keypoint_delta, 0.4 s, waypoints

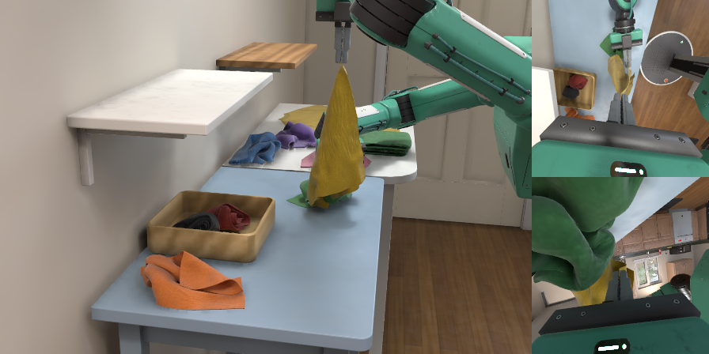R 193 430 1371, 11 26 -96, 99 -1 11, 2. L 161 168 1345, -1 100 -1, 98 1 -20, 2. Base. Camera 1328, 0 31 95, 100 -1 0

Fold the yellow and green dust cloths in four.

R504469502498525508489524506 L496490476505500499496500501 B500500500
